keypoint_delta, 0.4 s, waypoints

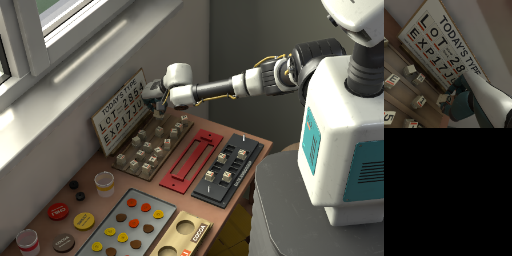R -127 1190 1416, 11 97 24, -91 0 42, 6, tips 15 31 124, 16 60 125, 7 44 67, -10 40 59, -21 40 54. Base. Camera 1275, -1 67 74, 100 1 0

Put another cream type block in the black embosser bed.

R554499430496500501507500496t501513496i502487495m500500496r500501498l500501498 B500500500
